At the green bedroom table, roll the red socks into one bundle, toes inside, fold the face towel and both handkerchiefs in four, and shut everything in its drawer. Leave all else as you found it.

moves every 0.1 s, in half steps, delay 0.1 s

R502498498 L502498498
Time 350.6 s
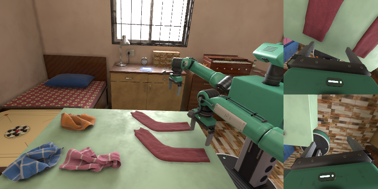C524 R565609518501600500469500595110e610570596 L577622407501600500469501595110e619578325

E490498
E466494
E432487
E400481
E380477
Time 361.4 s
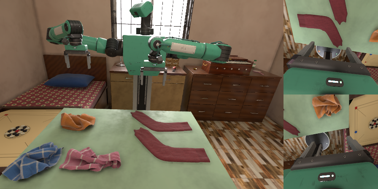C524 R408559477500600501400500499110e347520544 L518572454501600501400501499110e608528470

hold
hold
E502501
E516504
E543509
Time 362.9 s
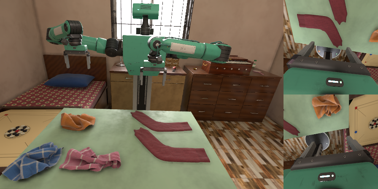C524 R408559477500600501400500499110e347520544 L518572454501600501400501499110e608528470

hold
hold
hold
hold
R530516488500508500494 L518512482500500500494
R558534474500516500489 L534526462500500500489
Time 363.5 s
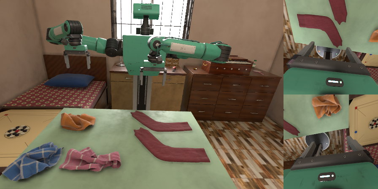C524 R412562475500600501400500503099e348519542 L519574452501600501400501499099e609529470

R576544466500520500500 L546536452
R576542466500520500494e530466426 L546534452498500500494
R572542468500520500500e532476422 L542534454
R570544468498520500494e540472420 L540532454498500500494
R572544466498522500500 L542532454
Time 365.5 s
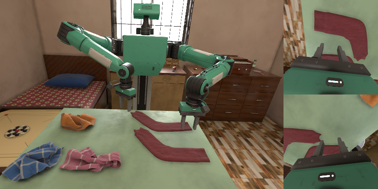C524 R484607439500600501427499569047e407512472 L562610402500600501400500499047e619547475

R568542470498520500500 L540530454
R570542468498520500494 L540532454498500500494
R570542468498520500500 L540532454
R564540470500520498500 L538530458
R540524482 L522518474
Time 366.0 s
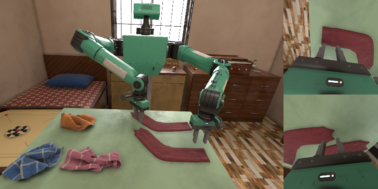C524 R502619430499600501441499581036e427521464 L572619390499600500400499499036e614551473

R514508494
R498496502498500500500
R496496504
hold
hold
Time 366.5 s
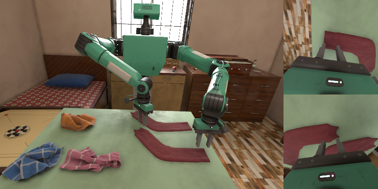C524 R504620429500600500443500582036e429522463 L574620389500600500400500499036e613552473

hold
hold
R496496504 L496494504
hold
hold
hold
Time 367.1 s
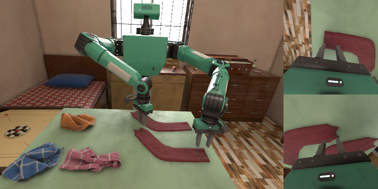C524 R503620429500600500443500582036e428522464 L573619389500600500400500499036e613552473

R498518500 L498518502
R496538500 L498536502
R494548500e512530494 L498548502e480520492
R494544498 L500542500
R498532500 L500532504
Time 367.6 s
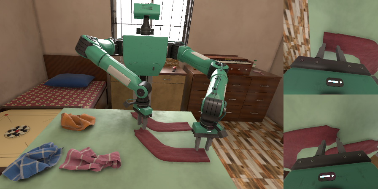C524 R502629429500600500443499582036e430527463 L573628389500600500400500499036e611555472

R498522502 L500522504
R498516504 L500514502
R498514502 L498514502
R500508502
hold
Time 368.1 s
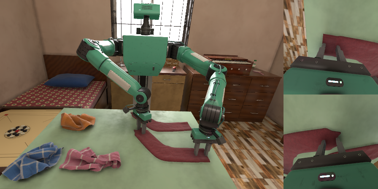C524 R502633429500600500443499582036e431530462 L573633389500600500400500499036e611558473

hold
hold
R498502502 L500502502
R498504500500500500493 L498504502500500500493
R500504500
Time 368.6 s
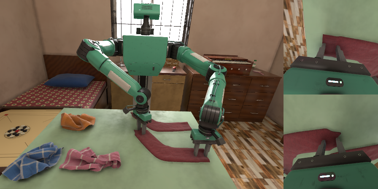C524 R502633429500600500443500582029e431530462 L573633389500600500400500499033e610558472

R502504498500500500494 L494502502500500500490
R502504496 L494502502
R502504496500500500495 L492502502500500500496
R502504496 L492502502
R502504498500500500494 L492502502500500500493
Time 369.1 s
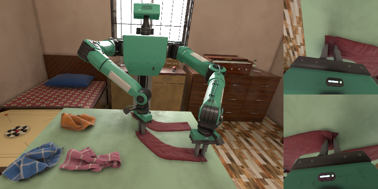C524 R503633428500600500443500582018e432531462 L572633389500600500400500499019e609558472

R502504498 L494502502
R502504498500500500496 L494502502500500500497
R502504496 L494502502
L494502502
R500504498
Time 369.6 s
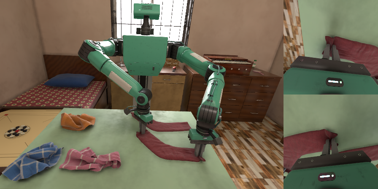C524 R504633426500600500443500582006e433531462 L570633389500600500400500499009e609558472

R500504500 L496502502
hold
R498504502500500500495 L498502502500500500495
hold
hold
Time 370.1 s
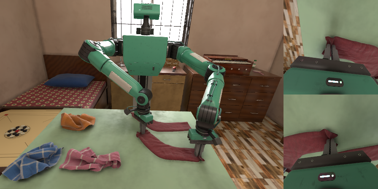C524 R504633426500600499443500582002e433531462 L570633389500600500400500499004e608558472

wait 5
R498490506 L500488506
R498476508 L500474510
R496464512 L500462514
R496460518 L498458520
R496458522 L496458526
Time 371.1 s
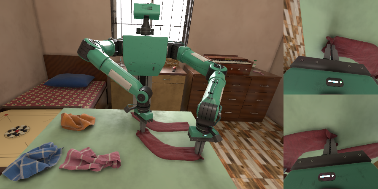C524 R504628428500600499443500582002e430527463 L570627391500600500400500499004e613555473

R496460528502500500500 L498458530e522476506
R494460532 L498460536
R492460534e486466508 L498458540
R490462536 L494462544
R488468540 L492468546
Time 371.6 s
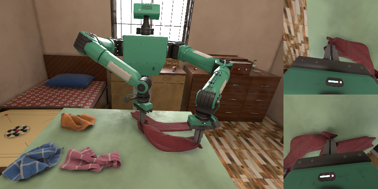C524 R503617436500600500443500582002e426518465 L569617400500600499400500499004e622549477

R484478544500498500500 L488478550502498500500
R480486544500494500500 L484486554502494500500
R476494548500494500500 L480492560500494502500
R472498550502494500500 L480498562500494502500
R472500550502492500500 L478500564500492500500
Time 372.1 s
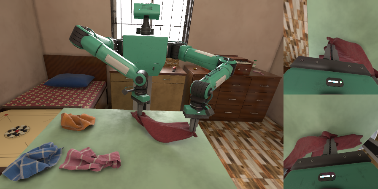C524 R497614448500600500440500580002e419514467 L566614414499600499400499495004e629549482

R472502550500492500500 L478500562502492500500e516498512
R474504548500494500500 L482502560502494500500e516496512
R480506546500494500500 L486504556500494500500
R490510544 L492512550500496500500
R498518542e510502496 L500518546
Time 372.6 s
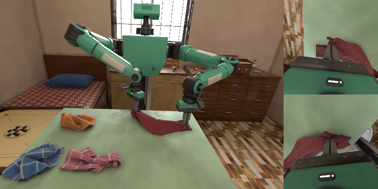C524 R492616460500600500435500576002e414512469 L562616429500600499401500490004e634549486

R506524538 L508522540
R510526536 L510526536
R510526534 L510528534
R510526532 L508524530
R508524530 L508524528
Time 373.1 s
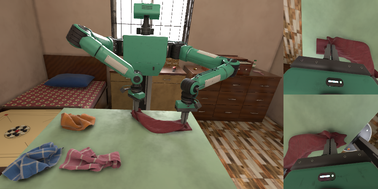C524 R495623468500600500435500576002e419515467 L564623438500600500401500490004e639552491

R506524526 L508524526
R506524524 L506522524
R506524522 L506522522
R506522520 L506522520
R504520518 L506520518
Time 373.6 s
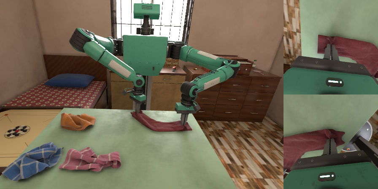C524 R496629473500600500435500576002e423519465 L566628443500600500401500489004e642555494

R502512514 L502512512
hold
L498498502
hold
R498498502500500500511 L500498502500500500510
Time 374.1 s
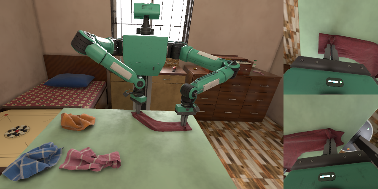C524 R497631475500600500435500576002e424521465 L567631445500600500401500490004e642555495

R496498506 L504498502500500500509
R492498510500500500514 L508498502500500500513
R490500510 L510496502
R490500510500498500513 L512496504500500500527
R490500512 L512498504
